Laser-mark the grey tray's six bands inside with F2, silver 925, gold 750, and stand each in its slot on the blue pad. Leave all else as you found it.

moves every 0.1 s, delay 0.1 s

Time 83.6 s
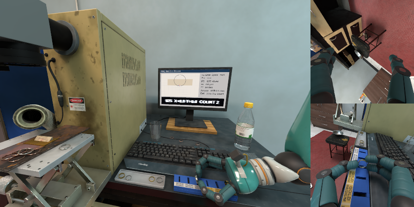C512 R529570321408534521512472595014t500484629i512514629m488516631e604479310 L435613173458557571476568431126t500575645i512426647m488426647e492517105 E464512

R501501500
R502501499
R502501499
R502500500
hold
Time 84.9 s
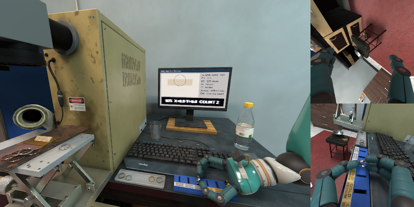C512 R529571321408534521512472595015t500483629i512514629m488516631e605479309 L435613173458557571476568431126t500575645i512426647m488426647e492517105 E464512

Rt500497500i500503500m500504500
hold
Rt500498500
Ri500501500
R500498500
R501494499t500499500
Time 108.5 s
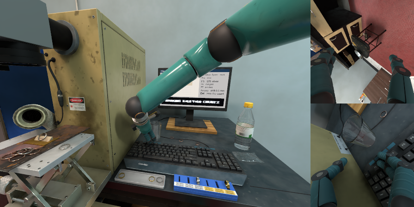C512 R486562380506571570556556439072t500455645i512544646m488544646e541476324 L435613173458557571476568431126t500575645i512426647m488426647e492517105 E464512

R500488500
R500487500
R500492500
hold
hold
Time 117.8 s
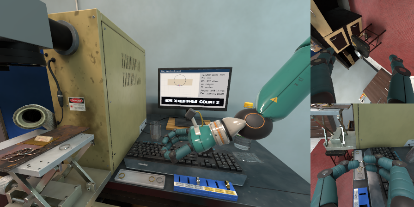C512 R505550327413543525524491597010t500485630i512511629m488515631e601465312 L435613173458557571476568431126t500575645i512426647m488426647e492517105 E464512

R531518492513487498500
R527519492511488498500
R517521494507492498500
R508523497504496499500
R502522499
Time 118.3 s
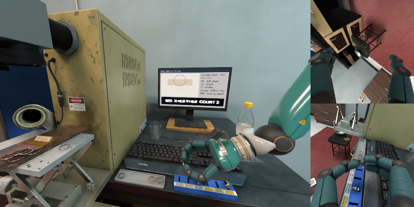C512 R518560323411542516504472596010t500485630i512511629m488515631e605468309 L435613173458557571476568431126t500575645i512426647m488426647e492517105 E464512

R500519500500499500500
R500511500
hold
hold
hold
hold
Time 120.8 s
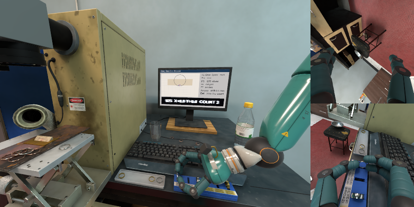C512 R514570324414548520505469595010t500485630i512511629m488515631e600476313 L435613173458557571476568431126t500575645i512426647m488426647e492517105 E464512

hold
hold
R501501500
R502501499
R503501499
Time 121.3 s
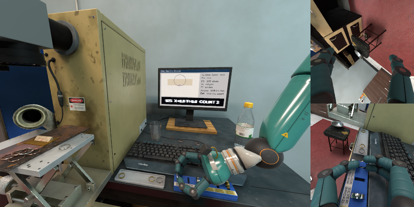C512 R514571324414548520505469595010t500485630i512511629m488515631e600477313 L435613173458557571476568431126t500575645i512426647m488426647e492517105 E464512

hold
hold
R501500500
hold
hold
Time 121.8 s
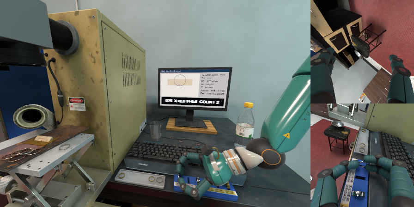C512 R515571323414548520505469595010t500485630i512511629m488515631e600476313 L435613173458557571476568431126t500575645i512426647m488426647e492517105 E464512

hold
hold
R501501500
hold
hold
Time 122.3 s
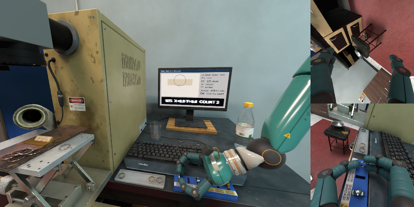C512 R515571323414548520505469595011t500485630i512511629m488515631e600476313 L435613173458557571476568431126t500575645i512426647m488426647e492517105 E464512

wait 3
Rt500502499m500497498
Rt500499500m500499500
Rt500498500i500502500m500502500
Rt500497500i500503500m500503500
Rt500496500i500504500m500504500
Rm500502500
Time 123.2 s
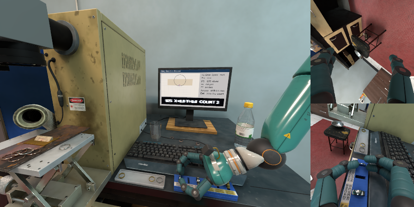C512 R515571323414548520505470595013t500484630i512512629m488516631e600476313 L435613173458557571476568431126t500575645i512426647m488426647e492517105 E464512

R500501500500500500500t500497501
Rt500497501
R501498500t500497501
R501494500
R501490499i500501500
R502487499t500501500i500502501
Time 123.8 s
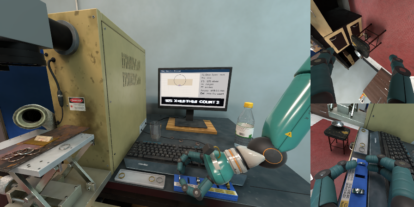C512 R516570323414548520505470595019t500480630i512515629m488518631e601475312 L435613173458557571476568431126t500575645i512426647m488426647e492517105 E464512

R504486500
R505487499
R504491499
hold
R500499500
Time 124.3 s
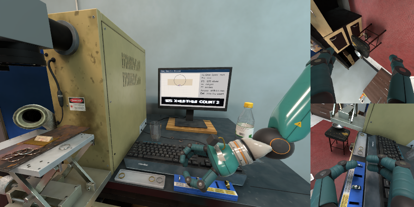C512 R518564323414548520505469595019t500481630i512516630m488518631e604470310 L435613173458557571476568431126t500575645i512426647m488426647e492517105 E464512

hold
hold
hold
R499497505497505501500t500492500i500509501m500508500e497497502
R498493511494511502500t500485501i500517503m500516502
R497491514492514502500t500482507i500524514m500523513
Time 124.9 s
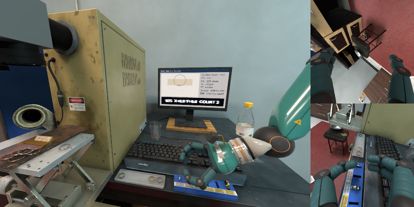C512 R518562325415547523510473596026t500477630i512520631m488521631e604469310 L435613173458557571476568431126t500575645i512426647m488426647e492517105 E464512

R497490515491515503500t500479515i500522515m500521515
R496489515491515503500
R496490515491515503500i500506504m500506504
R497490515491515503500
R497490514490516503500
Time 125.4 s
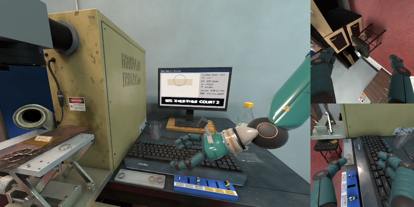C512 R516557333421549538538490592075t500453646i512546646m488546646e604467309 L435613173458557571476568431126t500575645i512426647m488426647e492517105 E464512

R497491513490516503500t500500499
R497493512490515502500
R497493511490515502500t500499500
R498494509490515502500
R498496507490515502500
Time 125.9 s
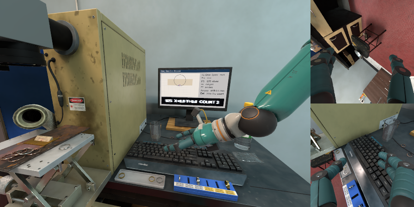C512 R515553340432554550564509577076t500453645i512546646m488546646e603464310 L435613173458557571476568431126t500575645i512426647m488426647e492517105 E464512

R498497507490515501500
R498498505489515501500
R499499504489514501500
R500500503489514501500
R499501501489515500500
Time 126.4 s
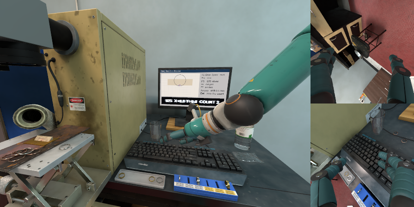C512 R514552343446563555581524553077t500453645i512546646m488546646e600462312 L435613173458557571476568431126t500575645i512426647m488426647e492517105 E464512

R498501500489515500500
R496501499489514500500e487495507
R495501498489514500500e484494508
R494501497489515500500
R491501495489515499500
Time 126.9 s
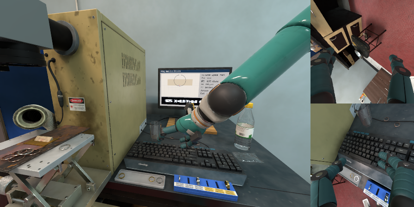C512 R513553343461575554592532522077t500453645i512546646m488546646e593460315 L435613173458557571476568431126t500575645i512426647m488426647e492517105 E464512

R489501492490515498500
R488502490491515498500
R488502489490515498500
R490503488490515499500
R492503487490515499500
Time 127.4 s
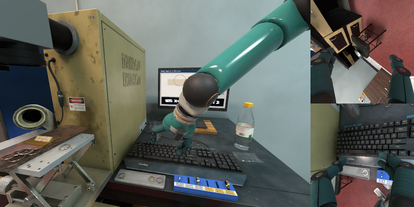C512 R508554338478586547595531488077t500453645i512546646m488546646e581459321 L435613173458557571476568431126t500575645i512426647m488426647e492517105 E464512

R494503486489515499500
R495502486489515499500
R496503487489515499500
R497504487489515499500
R498504487490515500500
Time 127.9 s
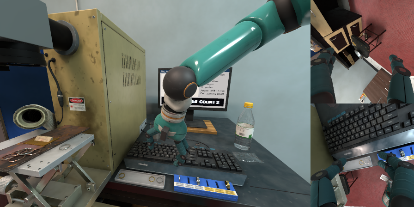C512 R505556330492594533587523456077t500453645i512546646m488546646e573460323 L435613173458557571476568431126t500575645i512426647m488426647e492517105 E464512

R499504486489514500500
R499504486489514500500
R499504486489515500500
R499504487489515500500
R498505487490514500500
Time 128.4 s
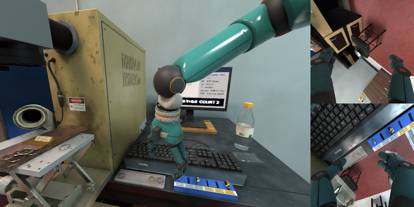C512 R505558322499599514570511430077t500453645i512546646m488546646e569461324 L435613173458557571476568431126t500575645i512426647m488426647e492517105 E464512

R497509488490513500500
R495512490491512501500
R493515495495507501500
R493516499498503500500
R496510500
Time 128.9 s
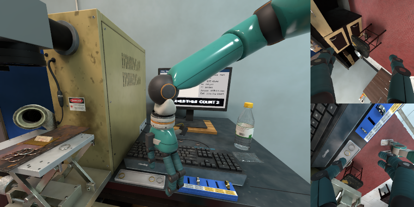C512 R502564316500600500555500417077t500453645i512546646m488546646e566466325 L435613173458557571476568431126t500575645i512426647m488426647e492517105 E464512

R499503500
hold
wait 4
R501505501e497500500
R502511502
R502514502
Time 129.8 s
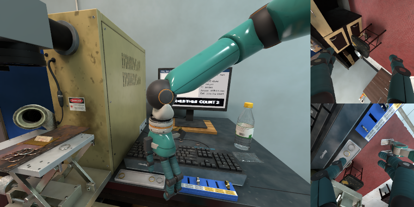C512 R501566316500600500555500416077t500453645i512546646m488546646e564468325 L435613173458557571476568431126t500575645i512426647m488426647e492517105 E464512

R503515501
R502511501
R501507500
R500504500
R500503500
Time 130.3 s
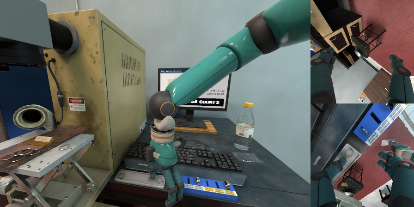C512 R503573317500600500555500416077t500453645i512546646m488546646e564471325 L435613173458557571476568431126t500575645i512426647m488426647e492517105 E464512

R500503500
hold
hold
R500501500
R500500500
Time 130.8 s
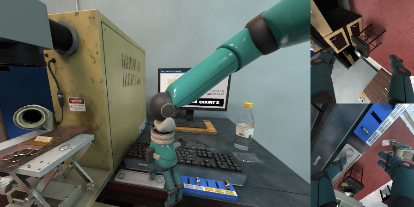C512 R502573317499600501555501416076t500453645i512546646m488546646e564472325 L435613173458557571476568431126t500575645i512426647m488426647e492517105 E464512

R496499500
R492499499
R491500499
R492499500
R495494500
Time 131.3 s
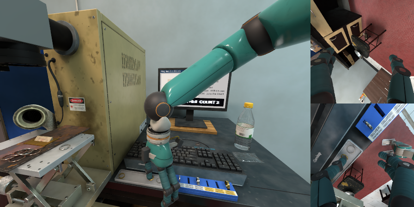C512 R500573317500600500555500416076t500453645i512546646m488546646e561472325 L435613173458557571476568431126t500575645i512426647m488426647e492517105 E464512

R498490500
R500492500
R501498499
hold
hold
R497498504500494499500t500504498i500495497m500495497
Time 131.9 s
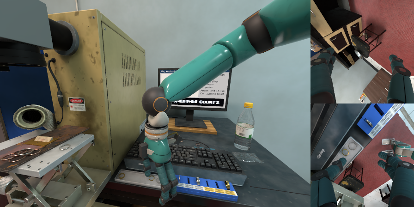C512 R499570317500600500555500416076t500453645i512546646m488546646e561471325 L435613173458557571476568431126t500575645i512426647m488426647e492517105 E464512

R494497508501489498500t500509492i500488486m500488486
R491496510501486497500t500512487i500487485m500487485
R490496511501484497500t500512486i500489488m500489488
R490495511502483497500t500509491i500490495m500490495
R491495510501483497500i500490499m500490499e485495500
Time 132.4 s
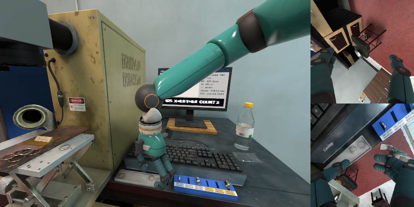C512 R495569321503600502571499429049t500465634i512531632m488531632e557470326 L435613173458557571476568431126t500575645i512426647m488426647e492517105 E464512

R492496510501485497500t500503499i500488500m500488500
R493497508501488497500t500504500i500495500m500495500
R496498505501492498500t500506501i500495500m500495500
Rt500507501i500496500m500496500
R500500500t500505500
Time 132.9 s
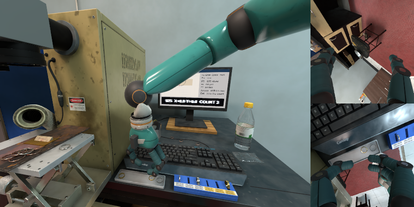C512 R492566325508600505586496449029t500474630i512520631m488520631e551468325 L435613173458557571476568431126t500575645i512426647m488426647e492517105 E464512

Rt500504500
Rt500504500
Rt500500499
Rt500502498i500498499m500498499
Rt500502500i500500499m500500499
Rt500503500i500501500
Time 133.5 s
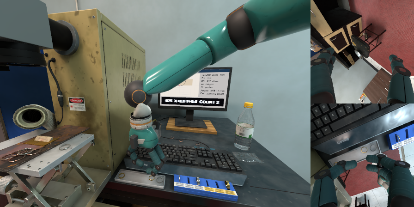C512 R491566325508600505586496449019t500480629i512516631m488516631e551468325 L435613173458557571476568431126t500575645i512426647m488426647e492517105 E464512

Ri500501500m500501500
Rt500500501i500502500m500502500
R497498499501495500500t500499500i500501500
R493495498502490500500
R489492496503486500500
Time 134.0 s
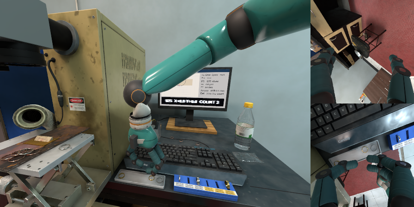C512 R491566325507600506589496454018t500482630i512517630m488517630e550468325 L435613173458557571476568431126t500575645i512426647m488426647e492517105 E464512

R488492495504485500500
R490492496504486500500
R492494497503488500500
R495497499502493500500
hold
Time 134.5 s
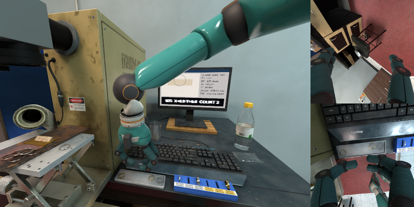C512 R485562323505599514597499477019t500481629i512517630m488517630e547466325 L435613173458557571476568431126t500575645i512426647m488426647e492517105 E464512

R500500500
hold
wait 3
R505501499499506501500t500492500i500509500m500508500
R509502497498512502500t500484502i500517503m500517503
R511502495498515502500t500483508i500524514m500524514
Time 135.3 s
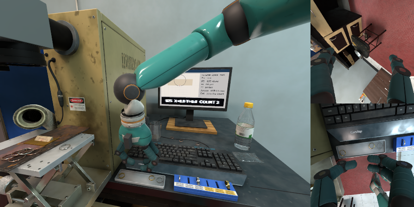C512 R487562323505599513596499471026t500478630i512521630m488521630e547466325 L435613173458557571476568431126t500575645i512426647m488426647e492517105 E464512

R512503495498517502500t500479515i500521515m500521515
R514503496497518502500m500513511
R514503495497518503500i500506504m500505504e513499501
R513503495497518503500m500502502
R513503495497517502500
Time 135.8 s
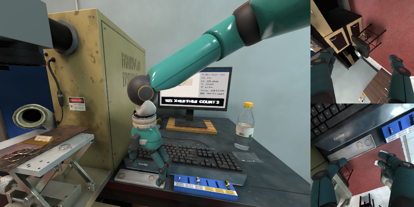C512 R493564320503600507581501442075t500454646i512546646m488546646e554466326 L435613173458557571476568431126t500575645i512426647m488426647e492517105 E464512

R513502496497517502500
R513503495497517502500t500499500
R512503496497516502500
R510503497497513502500
R506502498498508502500
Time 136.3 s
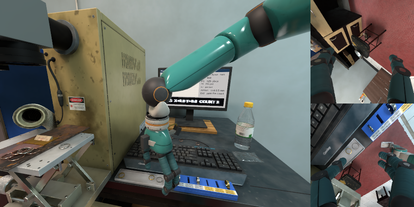C512 R500565318501600501559500419077t500453645i512546646m488546647e562467325 L435612173458557571476568431126t500575645i512426647m488426647e492517105 E464512

hold
hold
hold
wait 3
R501505500
R502511501
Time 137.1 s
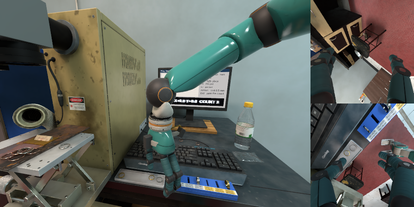C512 R501565317499600500555500417077t500453645i512546646m488546647e565467325 L435612173458557571476568431126t500575645i512426647m488426647e492517105 E464512

R503515501
R503515501
R502511501
R501507500
R500504500
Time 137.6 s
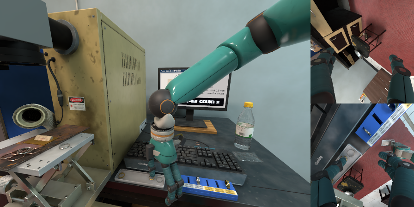C512 R502572318500600500555500417077t500453645i512546646m488546647e564471325 L435612173458557571476568431126t500575645i512426647m488426647e492517105 E464512

R500504500
hold
hold
hold
R497500499
R493500498
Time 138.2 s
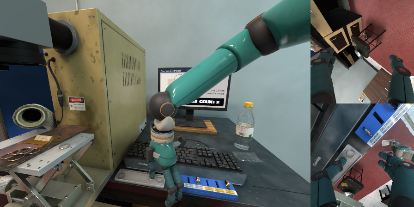C512 R502573318500600500555500417077t500453645i512546646m488546647e564472325 L435612173458557571476568431126t500575645i512426647m488426647e492517105 E464512

R491500498
R491500498
R491500498
R492499498e490498500
R495494499
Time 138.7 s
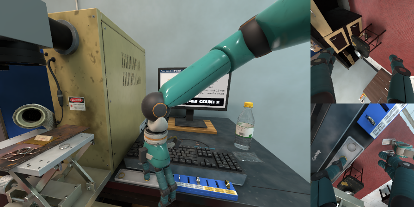C512 R498573317500600500555500417077t500453645i512546646m488546647e560473326 L435612173458557571476568431126t500575645i512426647m488426647e492517105 E464512

R499490500
R501493499
hold
hold
hold
R498499503501495499500t500507495i500491492m500492493
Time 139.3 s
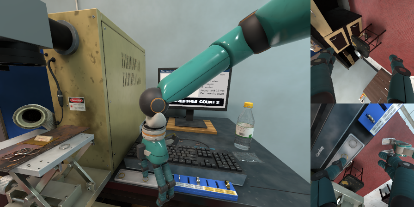C512 R497571316500600500555500417077t500453645i512546646m488546647e559471326 L435613173458557571476568431126t500575645i512426647m488426647e492517105 E464512

R495497506501490498500t500511490i500488487m500488488
R493496508501487498500t500512486i500487486m500487485
R493496509501485497500t500511489i500489491m500489490
R493496509501484497500t500508493i500489496m500490495
R492495509501484498500i500490498m500490498
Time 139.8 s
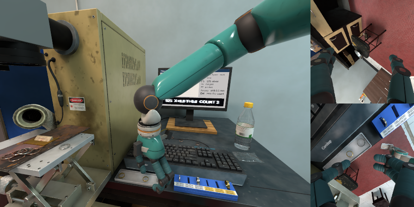C512 R495569320503600502570499428048t500466632i512531632m488531632e556470326 L435612173458557571476568431126t500575645i512426647m488426647e492517105 E464512

R492495509501485498500t500503499i500488499m500488499
R492496509501485497500t500504500i500495499m500494499
R493496508501486498500t500506500i500495500m500495500
R494497506501489498500t500506500m500497500
R497498504500494499500
